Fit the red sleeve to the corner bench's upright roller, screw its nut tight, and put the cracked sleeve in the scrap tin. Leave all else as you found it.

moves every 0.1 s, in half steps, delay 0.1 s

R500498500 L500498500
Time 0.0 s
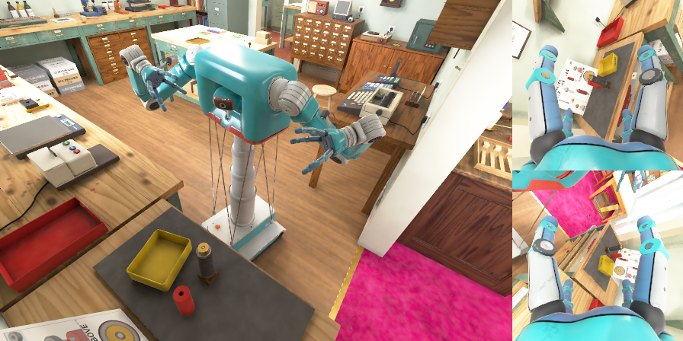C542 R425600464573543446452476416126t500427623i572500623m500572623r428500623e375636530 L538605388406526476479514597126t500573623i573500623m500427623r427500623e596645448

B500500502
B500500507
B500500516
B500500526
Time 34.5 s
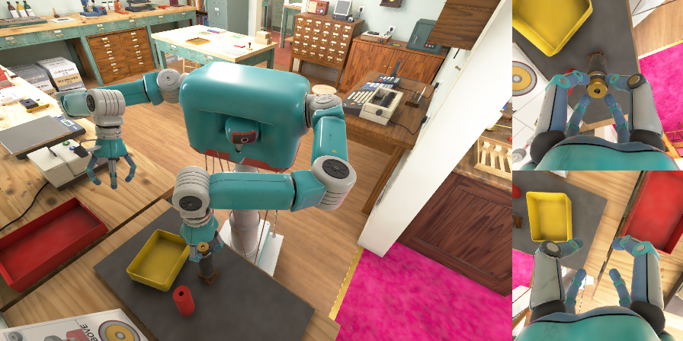C542 R405624372492593465448526581058t500464623i535500623m500535623r465500623e355596434 L474637328500600500542500591035t500524623i524500623m500476623r476500623e545590343

L500496500499608502500
L502496501499600502500
L502496501499564502500
L501496503
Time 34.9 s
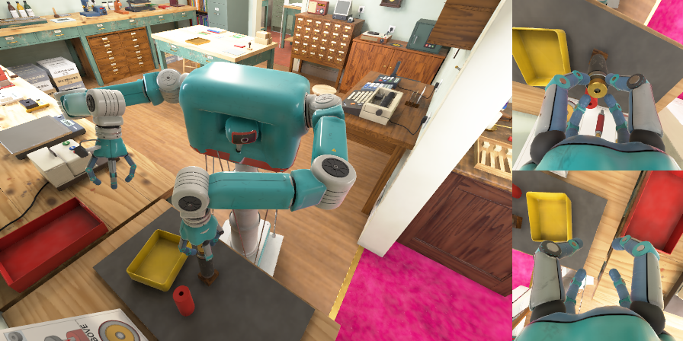C542 R405624372492593465448526581058t500464623i535500623m500535623r465500623e355596434 L474637328500600500593500537035t500524623i524500623m500476623r476500623e545589343

L501496503500504500500
hold
hold
L499496502500496500500t500496500i496500500m500504500r504500500
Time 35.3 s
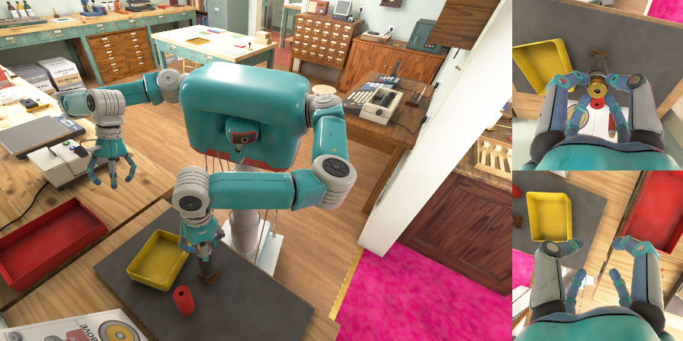C542 R405624372492593465448526581058t500464623i535500623m500535623r465500623e355596434 L474637328500600500594500533035t500524623i524500623m500476623r476500623e545589343

L499496502500494500500t500495500r505500500
L501496503500488500500i496500500m500504500
L502496501500476500500t500495500i495500500m500504500r505500500
L502496501501442498500t500495500i495500500m500504500r505500500
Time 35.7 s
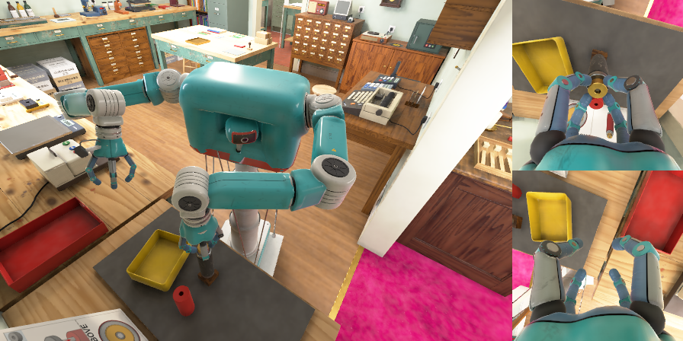C542 R405624372492593465448526581058t500464623i535500623m500535623r465500623e355596434 L474637328500600500592500540027t500520623i520500623m500479623r480500623e545589343

L502496501501410498500t500501500i500500499m500502500r501500500e496506499
L499498502501396498500t500496497i492500496m500508496r508500496
L501498503501392498500t500490494i485500492m500515492r515500492
L501496503501390498500t500486493i480500490m500519490r520500489
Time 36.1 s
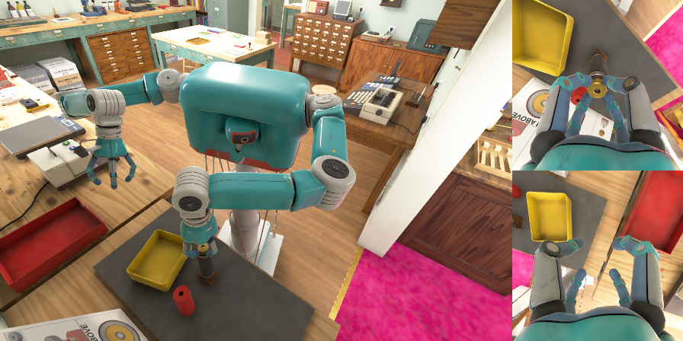C542 R405624372492593465448526581058t500464623i535500623m500535623r465500623e355596434 L474637328500600500548500588024t500518623i519500623m500481623r482500623e545590343

L502496501501390498500
L502494501501392498500
L502494501502392497500e497506501
L501494503502392497500
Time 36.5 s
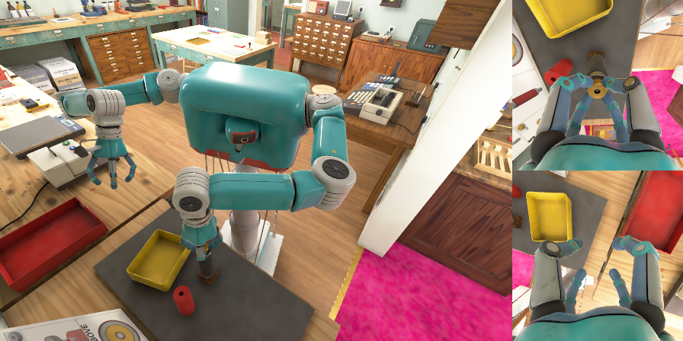C542 R405624372492593465448526581058t500464623i535500623m500535623r465500623e355597434 L474637328500600500468500595022t500517622i518500622m500482622r482500623e545591343

L501494503499392497500
L501494503499390497500
L502494501501392498500
L501496503501392498500
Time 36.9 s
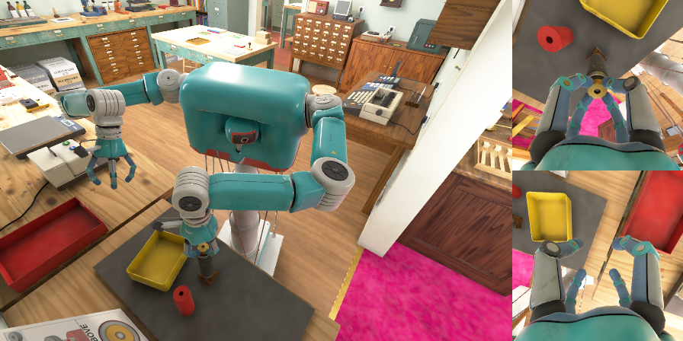C542 R405624372492593465448526581058t500464623i535500623m500535623r465500623e355596434 L474637328500600500409500541022t500517622i518500622m500482622r482500623e545591343

L501494503501392498500e497508501
L501494503501392498500
L501496503501392498500
L501494503502392497500
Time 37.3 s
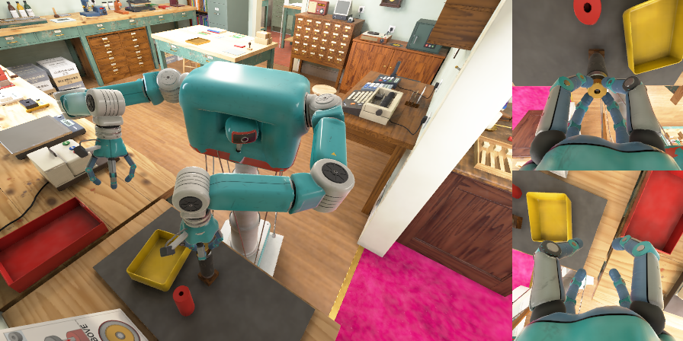C542 R405624372492593465448526581058t500464623i535500623m500535623r465500623e355596434 L474637328499600500407499462022t500517622i518500622m500482622r482500623e545593343

L501494503502392497500
L502494501501390498500
L501494503501392498500
L501494503501392498500
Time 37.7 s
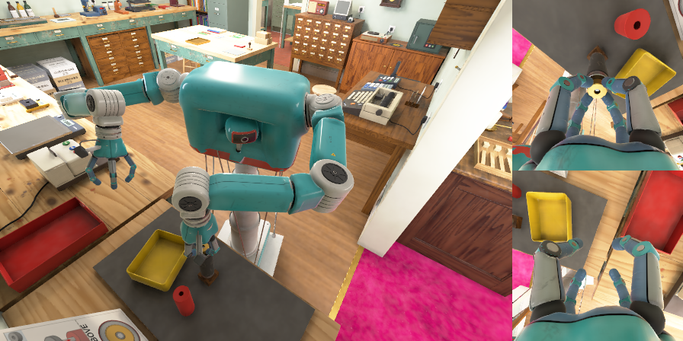C542 R404624372492593465448526581058t500464623i535500623m500535623r465500623e355596434 L474637328500600500455500411022t500517622i518500622m500482622r482500623e545593344

L501496503502392497500e499510502
L501496503502392497500
L502494501501390498500
L502494501501392498500
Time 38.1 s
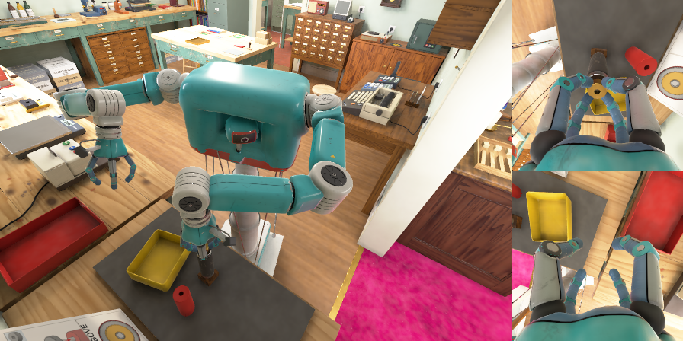C542 R405624372492593465448526581058t500464623i535500623m500535623r465500623e355596434 L474637328500600500543500410022t500517622i518500622m500482622r482500623e544595344

L502494501501392498500
L501496503501390498500
L501496503501400498500e494510501
L501494503501438498500
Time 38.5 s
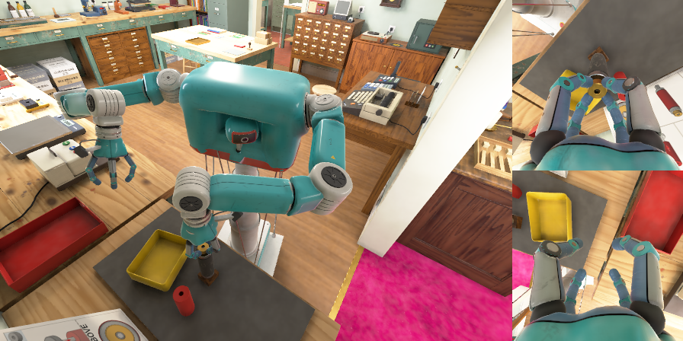C542 R405624372492593465448526581058t500464623i535500623m500535623r465500623e355596434 L474637328500600500595500469022t500517622i518500622m500482622r482500623e544596344

L502494501501476498500
L501496503500496500500
hold
hold
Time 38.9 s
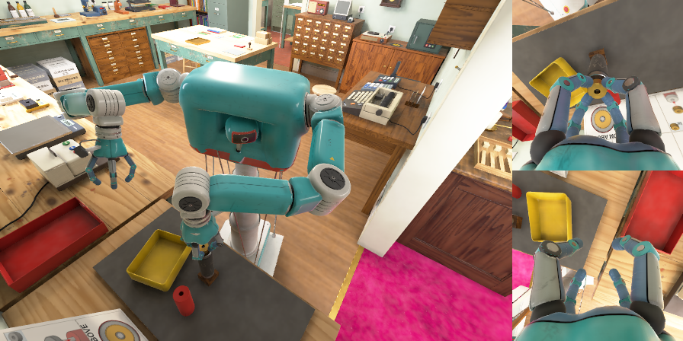C542 R405624372492593465448526581058t500464623i535500623m500535623r465500623e355596434 L474637328500600500599500488022t500517622i518500622m500482622r482500623e544597344

L502494501500502500500t500491496i486500494m500514494r515500493
L502494501500506500500t500497499i495500498m500505498r505500498
L502496501500512500500t500501500i501500500m500499500r499500500
L499496502500524500500t500502500i502500500m500498500r498500500
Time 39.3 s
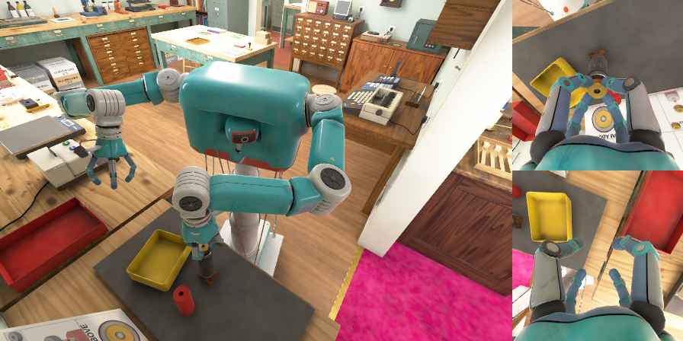C542 R405624372492593465448526581058t500464623i535500623m500535623r465500623e355596434 L474637328500600500599500485023t500518623i519500623m500481623r482500623e544596344

L499496502499558502500t500503500i503500500m500497500r497500500
L501496503498590503500t500503500m500497500r497500500
L502496501499604502500m500498500
L502496501499608502500t500502500i502500500r497500500
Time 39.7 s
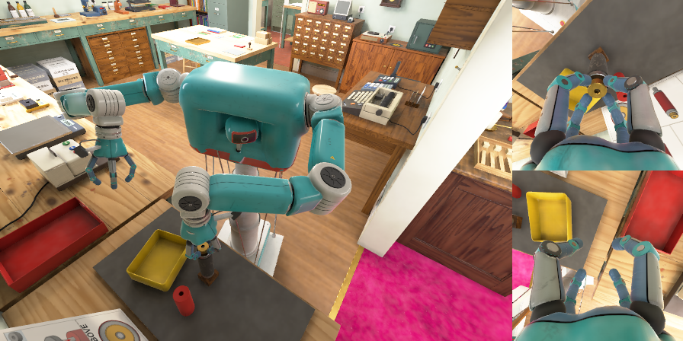C542 R405624372492593465448526581058t500464623i535500623m500535623r465500623e355596434 L474637328500600500579500439030t500521623i522500623m500478623r479500623e544595344

L501496503499608502500t500502500m500499500
L501496503499608502500i502500500
L501496503498608503500m500499500
L502496501498608503500t500501500
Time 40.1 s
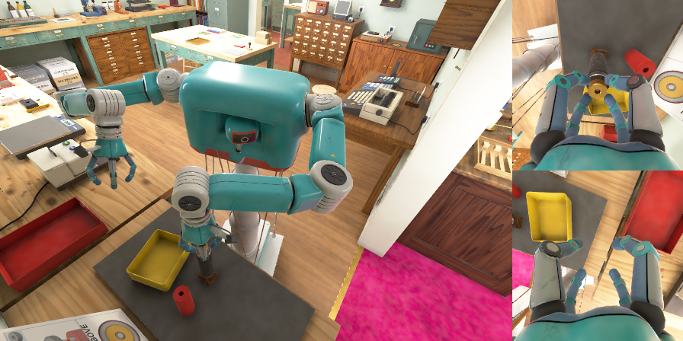C542 R405624372492593465448526581058t500464623i535500623m500535623r465500623e355596434 L474637328500600500510500400033t500523623i523500623m500477623r476500623e544593344

L502496501499608502500
L499496502499608502500
L499496502499608502500
L501496503499608502500
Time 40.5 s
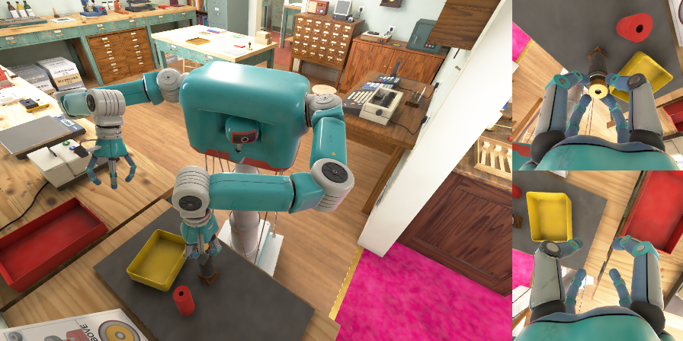C542 R405624372492593465448526581058t500464623i535500623m500535623r465500623e355596434 L474637328500600500434500425034t500524623i524500623m500476623r476500623e544592344

L501496503499610502500e502506501
L501496503501610503500
L501498503501608503500
L502496501498606503500
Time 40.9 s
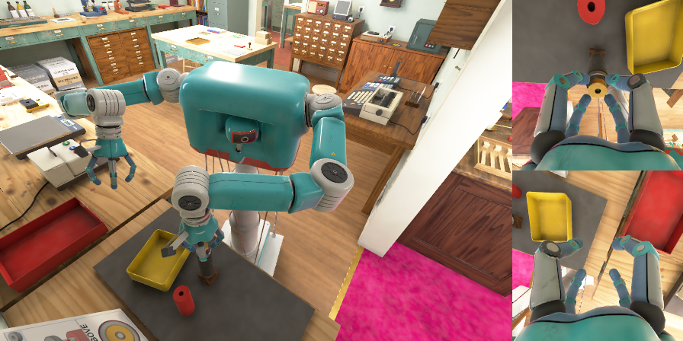C542 R405624372492593465448526581058t500464623i535500623m500535623r465500623e355596434 L474637328500600501400500497034t500524623i524500623m500476623r476500623e544592344

L502496501498608503500
L502496501499610502500
L499496502499608502500
L499496502499608502500
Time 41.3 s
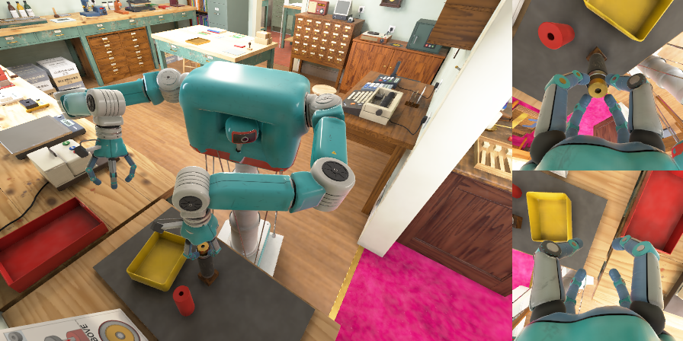C542 R405624372492593465448526581058t500464623i535500623m500535623r465500623e355596434 L474637328500600500429500571034t500524623i524500623m500476623r476500623e545591343

L501496503499608502500
L502496501499608502500
L502496501499610504500
L501496503501608503500
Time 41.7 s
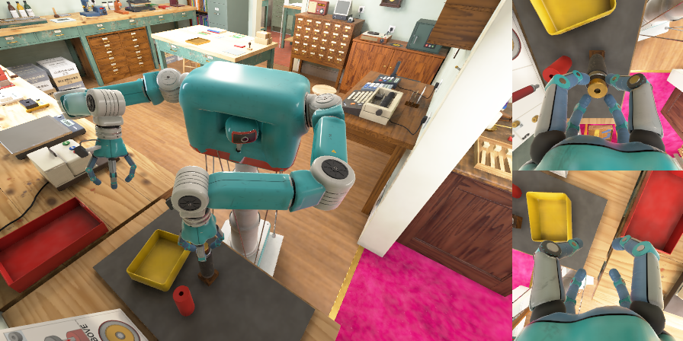C542 R405624372492593465448526581058t500464623i535500623m500535623r465500623e355596434 L474637328500600500503500600034t500524623i524500623m500476623r476500623e545590343

L501496503499606502500
L499496502499608502500
L502496501499608502500
L502496501499600502500
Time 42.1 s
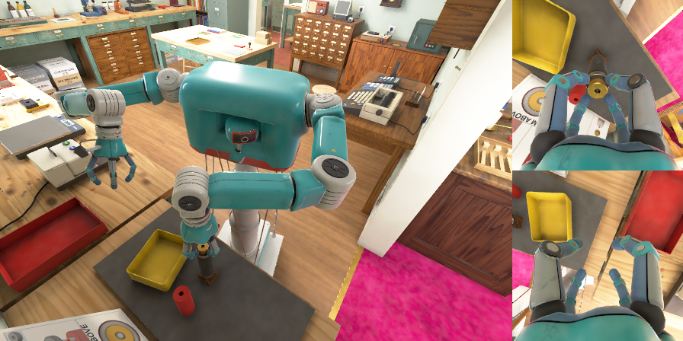C542 R405624372492593465448526581058t500464623i535500623m500535623r465500623e355596434 L474637328500600500575500567034t500524623i524500623m500476623r476500623e545589343

L501496503499564502500
hold
L502496501500504500500
hold
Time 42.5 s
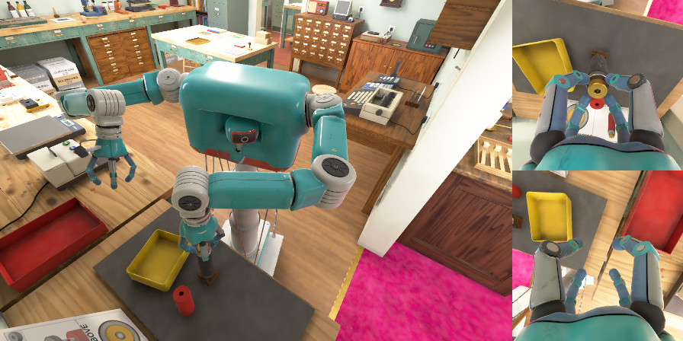C542 R405624372492593465448526581058t500464623i535500623m500535623r465500623e355596434 L474637328500600500594500534034t500524623i524500623m500476623r476500623e545589343

hold
L499496502500498500500t500497500i496500500m500503500r504500500
L499496502500494500500t500496500m500504500r505500500
L501496503500488500500t500496500i496500500
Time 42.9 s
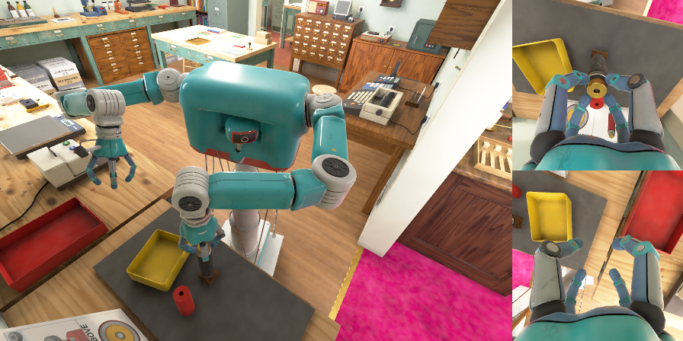C542 R405624372492593465448526581058t500464623i535500623m500535623r465500623e355596434 L474637328500600500594500534032t500523623i523500623m500477623r478500623e545589343

L501496503500476500500t500496500i495500500m500504500r505500500
L502496501500442500500t500496500m500504500r505500500
L502496501501410498500t500499500i499500500m500501500r501500500
L502496501501394498500t500496498i492500496m500508497r508500496e496510499
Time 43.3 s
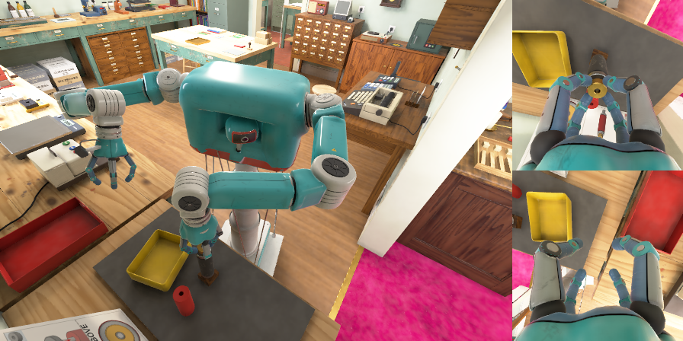C542 R405624372492593465448526581058t500464623i535500623m500535623r465500623e355596434 L474637328500600500583500555026t500519623i520500624m500480623r481500624e545589343

L499496502499392497500t500491495i485500492m500515493r515500492
L501496503499392497500t500487493i480500489m500519489r519500489
L501496503501392498500t500488494i481500490m500518490
L501496503501392498500
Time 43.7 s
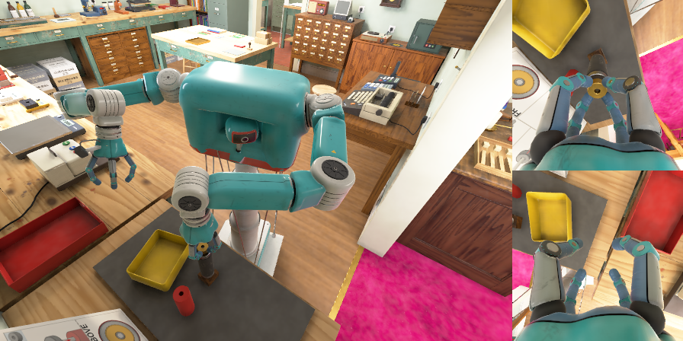C542 R404624372492593465448526581058t500464623i535500623m500535623r465500623e355596434 L474637328500600500508500600022t500518622i518500622m500482622r483500622e545591343

L502494501501390498500m500517491
L500494500501390498500
L499494502501392498500
L501494503501392498500
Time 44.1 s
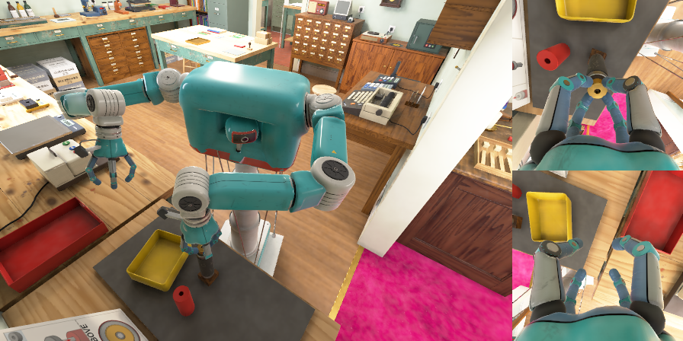C542 R405624372492593465448526581058t500464623i535500623m500535623r465500623e355596434 L474637328500600500433500574022t500518622i518500622m500482622r483500622e545591343

L501494503501392498500
L502494501501392498500
L502494501501392498500e496506499
L501494503502392497500
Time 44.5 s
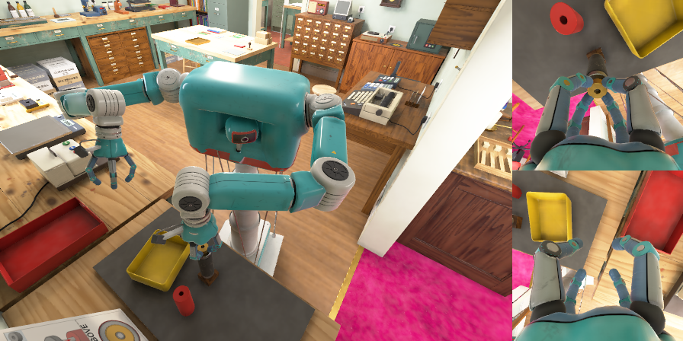C542 R405624372492593465448526581058t500464623i535500623m500535623r465500623e355596434 L474637328499600500401499512022t500518622i518500622m500482622r483500622e545591343

L501494503502390497500
L501494503499392497500
L501494503499392497500
L501494503501392498500e497508501
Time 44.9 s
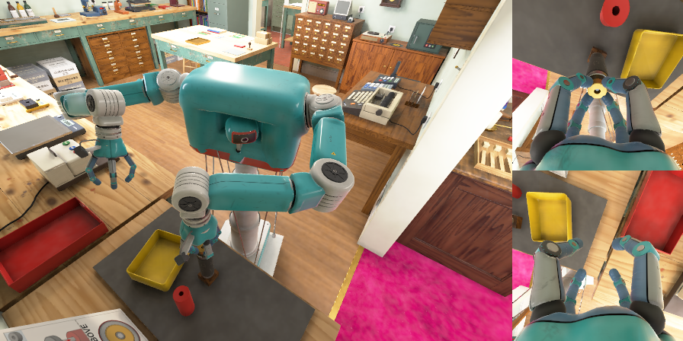C542 R405624372492593465448526581058t500464623i535500623m500535623r465500623e355596434 L474637328500600500430500429022t500518622i518500622m500482622r483500622e544592343

L501494503501390498500
L502498501501392498500
L502496501501392498500
L502496501502392497500
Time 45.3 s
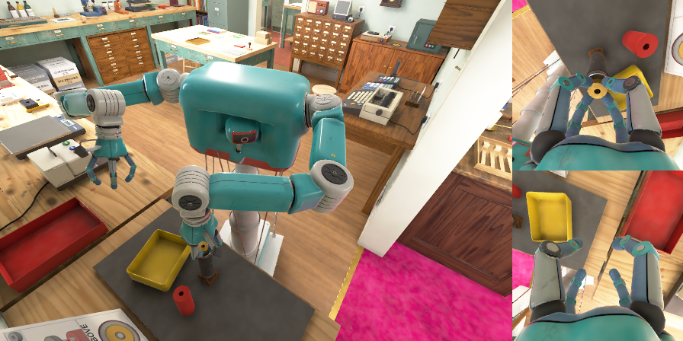C542 R405624372492593465448526581058t500464623i535500623m500535623r465500623e355596434 L474637328500600500504500400022t500518622i518500622m500482622r483500622e544594344

L501494503502390497500
L501494503501392498500
L502492501501392498500e497508501
L502492501501392498500e494512501
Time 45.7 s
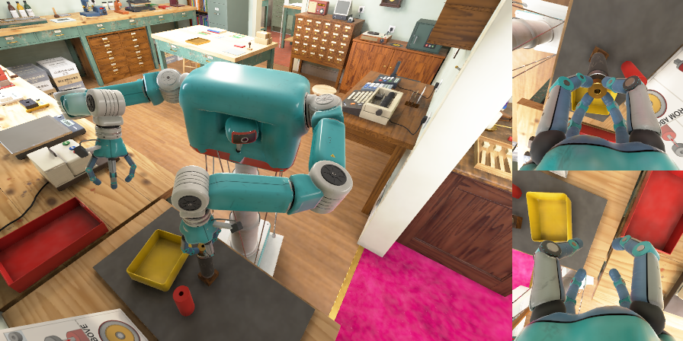C542 R404624372492593465448526581058t500464623i535500623m500535623r465500623e355596434 L474636328500600500576500434022t500518622i518500622m500482622r483500622e544595344

L501492503501398498500
L501492503501438498500
L501494503500478500500
hold
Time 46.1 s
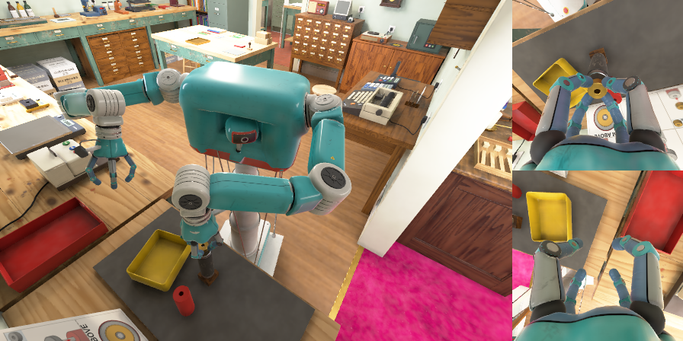C542 R405624372492593465448526581058t500464623i535500623m500535623r465500623e355596434 L474636328500600500599500488022t500518622i518500622m500482622r483500622e544596344

hold
L502478501
L507460497
L529454486498504499500e522460493
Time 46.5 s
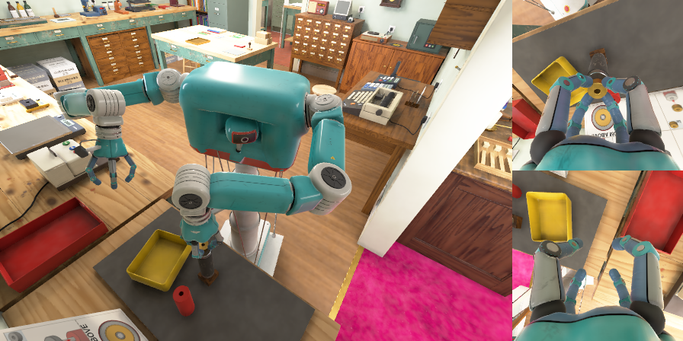C542 R405624372492593465448526581058t500464623i535500623m500535623r465500623e355596434 L474633328499600500599501488022t500518622i518500622m500482622r483500622e544594344

L554464473498508499500e545460489
L576484462500512500500
L585508458502514501500
L576540462500514500500
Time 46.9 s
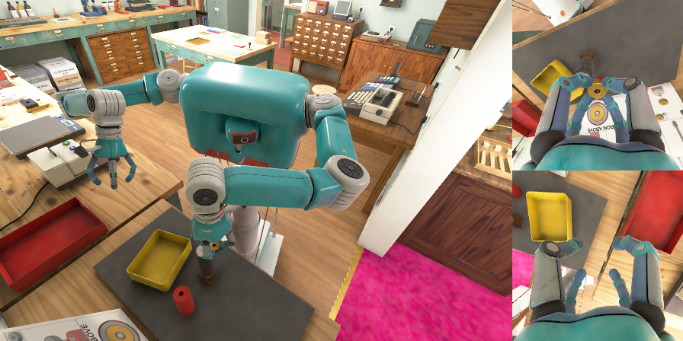C542 R405624372492593465448526581058t500464623i535500623m500535623r465500623e355597434 L485628323500600500598500483022t500518622i518500622m500482622r483500622e553589342

L560566471500512500500
L541584482500510500500
L527596489500510500500
L517598492498508499500
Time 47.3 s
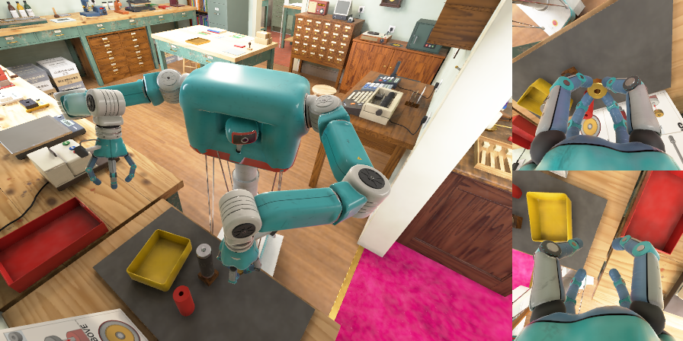C542 R405624372492593465448526581058t500464623i535500623m500535623r465500623e355597434 L499645316500600500596500472022t500518622i518500622m500482622r483500622e566599343

L513598494498508499500
L509592497499506502500m501517491r517501491e506556513
L508580498499504502500e498556513
L504562501e498538511
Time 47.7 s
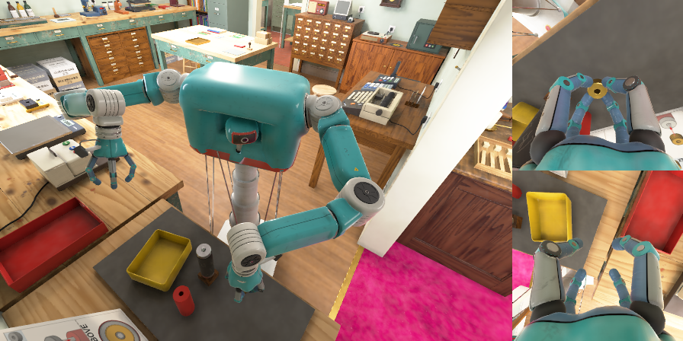C542 R404624372492593465448526581058t500464623i535500623m500535623r465500623e355596434 L501664314500600500595500467022t500518622i518500622m500482622r483500622e567608344

L502546501
L499528502
L501516503
L501506503
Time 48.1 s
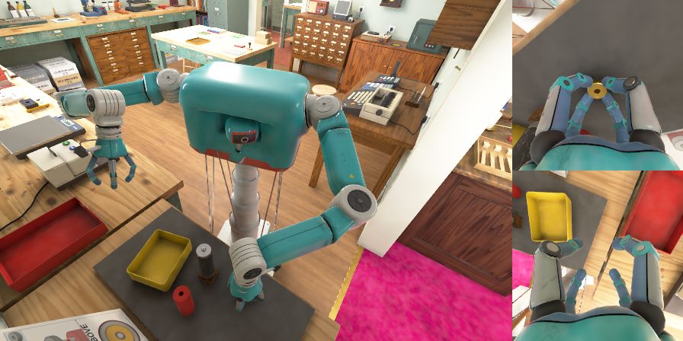C542 R405624372492593465448526581058t500464623i535500623m500535623r465500623e355596434 L502676314500600500594500466022t500518622i518500622m500482622r483500622e566614346

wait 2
L502498501t500491496i486501494m501513494r513501494
L502496501t500497499i495500498m500505498r505500498
L502496501500498500500t500501500i501500500m500499500r499500500
L501492503t500502500i502500500m500498500r498500500
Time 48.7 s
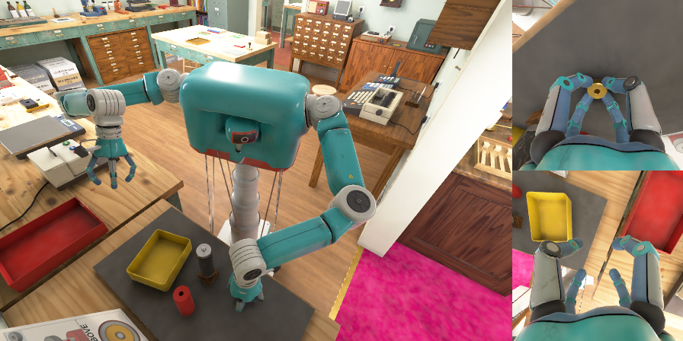C542 R405624372492593465448526581058t500464623i535500623m500535623r465500623e355596434 L502676314500600500594500467023t500518622i519500623m500481623r482500623e566615346

L501472503t500503500i503500500m500497500r497500500
L499448502t500504500i504500500m500496500r496500500
L496424502t500510500i510500500m500490500r489500500
L495408504t500510500m500490500r489500500
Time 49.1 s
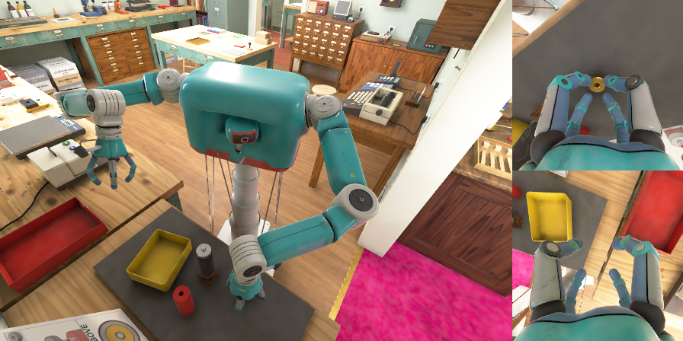C542 R405624372492593465448526581058t500464623i535500623m500535623r465500623e355596434 L502669314500600500595500467031t500522622i523500623m500478623r479500623e567610345

L491396506i507500500
L487386508501498498500i504500500
L485386512501496498500
L479386513500496500500
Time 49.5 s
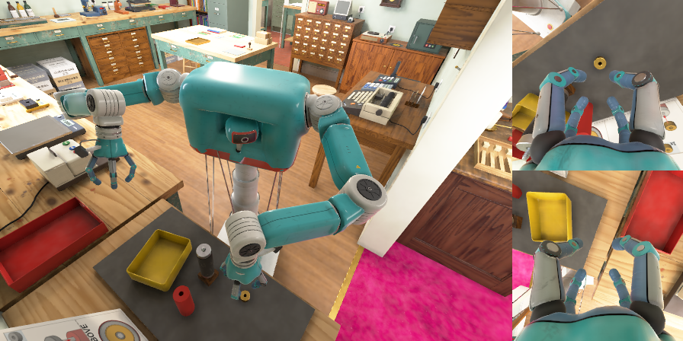C542 R405624372492593465448526581058t500464623i535500623m500535623r465500623e355596434 L500650315500600500595500468048t500531622i530500623m500469623r469500623e566602343

L461400522500496500500
L439416534500494500500e445440497
L420446545501494498500e431454502
L412476549500494500500e423480507
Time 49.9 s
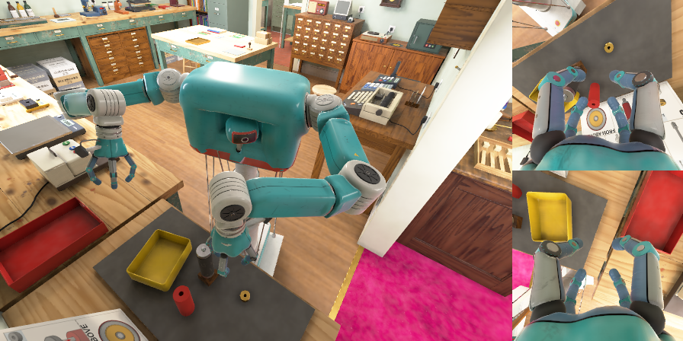C542 R405624372492593465448526581058t500464623i535500623m500535623r465500623e355596434 L489627320500600499596500473049t500531622i531500623m500469623r469500623e554587342

L426512542502494501500e437506508
L450536529e455516506
L476548515500498500500
L491546506t500501500
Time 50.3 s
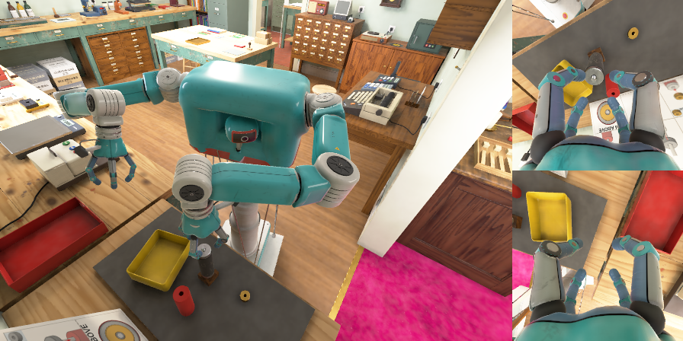C542 R405624372492593465448526581058t500464623i535500623m500535623r465500623e355597434 L475632328500600500597500476049t500531622i532500623m500469623r469500623e544590343

L499542502
L501540503
L501522503
hold
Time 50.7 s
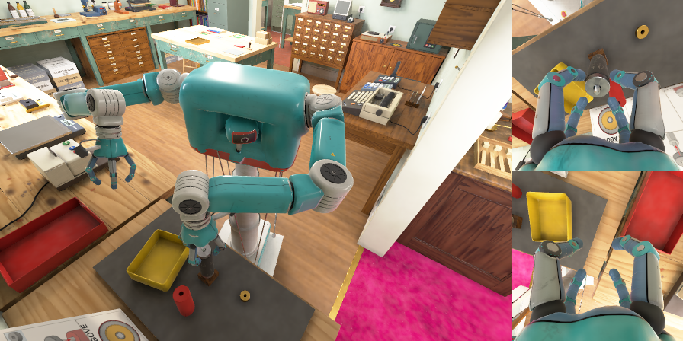C542 R405624372492593465448526581058t500464623i535500623m500535623r465500623e355596434 L474640328500600500597500476050t500532622i532500623m500469623r469500623e544594344

L502496501
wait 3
Lt500497500i496500500m500504500r504500500
hold
L501496503500502500500t500497500i496500500r504500500
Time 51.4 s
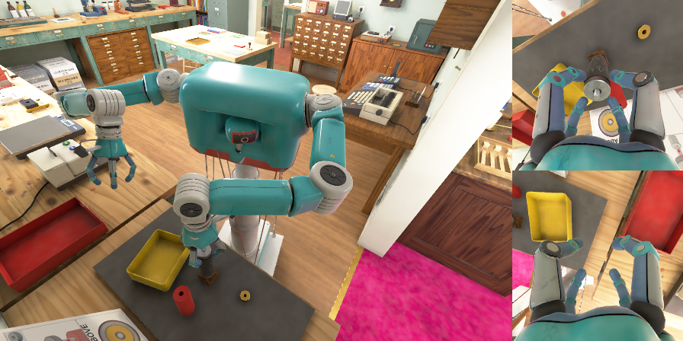C542 R405624372492593465448526581058t500464623i535500623m500535623r465500623e355596434 L474642328500600500597500476045t500530622i529500623m500471623r471500623e544594344

Lt500497500i496500500m500504500r504500500
Lt500497500i496500500m500504500r504500500
L501496503500502500500t500497500i496500500m500504500r504500500
Lt500497500i496500500m500504500r504500500
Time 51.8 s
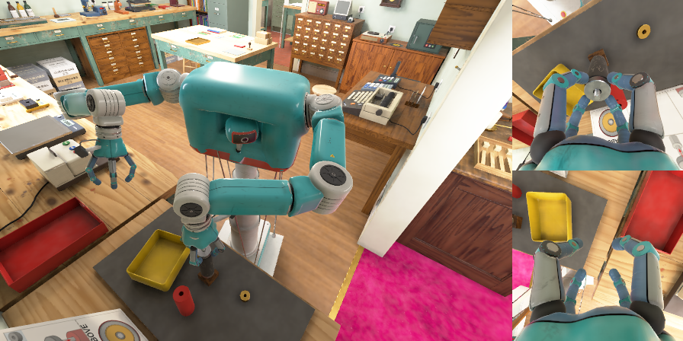C542 R405624372492593465448526581058t500464623i535500623m500535623r465500623e355596434 L474642328500600500597500475039t500527622i525500623m500475623r475500623e544594344

L502496501500502500500t500497500i496500500m500504500r504500500
Lt500497501i501500500m500499500r499500500
L502496501500502500500t500497501i501500500m500499500r499500500
Lt500497498i492500497m500508497r508500497
